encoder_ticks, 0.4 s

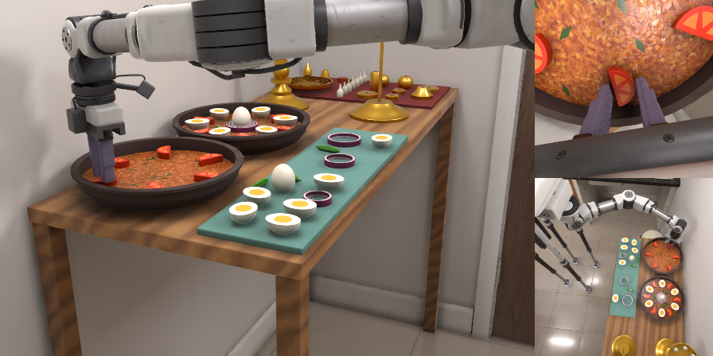R joints -46 88 96 66 -91 -84 -89, 862 143 53, -1 0 -100, -93 36 0, 29. Torso joints 676. Base. Camera 75 839 411, 52 -78 -35, -84 -54 -2
1526,3046,3144,2798,1017,1097,1036,29,676,0,0,2048

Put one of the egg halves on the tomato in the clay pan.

1436,3083,3125,2967,1003,1073,880,48,679,0,0,2048
